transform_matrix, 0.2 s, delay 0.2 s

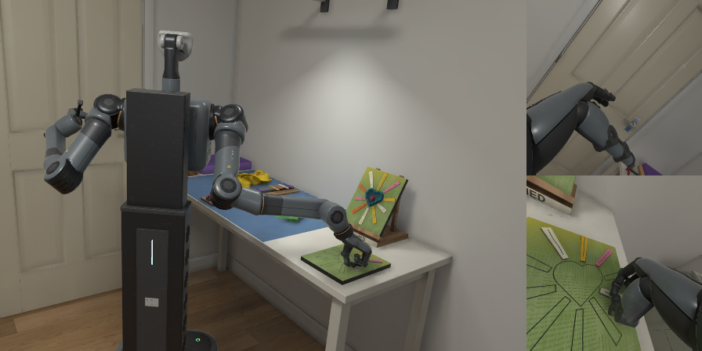R -139 -680 19, 0 1 -100, 9 -100 -1, 0, tips 17 40 107, 24 49 108, 6 44 68, -13 40 60. L 365 421 381, 91 -40 -12, -41 -90 -11, 96, tips 17 13 122, 29 -106 123, 6 -107 125, -18 -107 121. Camera -1472 -352 683, 96 0 -27, 3 -100 8
right matrix: 0.996 0.091 0.001 -0.139 0.091 -0.996 0.007 -0.680 0.002 -0.007 -1.000 0.019; gripper: 0.000; thumb: 0.017 0.040 0.107; index: 0.024 0.049 0.108; middle: 0.006 0.044 0.068; ring: -0.013 0.040 0.060
left matrix: 0.063 -0.412 0.909 0.365 -0.145 -0.905 -0.400 0.421 0.987 -0.107 -0.117 0.381; gripper: 0.096; thumb: 0.017 0.013 0.122; index: 0.029 -0.106 0.123; middle: 0.006 -0.107 0.125; ring: -0.018 -0.107 0.121

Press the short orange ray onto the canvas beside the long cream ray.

right matrix: 0.996 0.090 -0.001 -0.122 0.090 -0.996 0.006 -0.694 0.000 -0.006 -1.000 0.073; gripper: 0.012; thumb: 0.017 0.026 0.109; index: 0.025 0.065 0.109; middle: 0.006 0.044 0.075; ring: -0.013 0.041 0.067
left matrix: 0.063 -0.413 0.908 0.365 -0.145 -0.904 -0.401 0.422 0.987 -0.107 -0.117 0.381
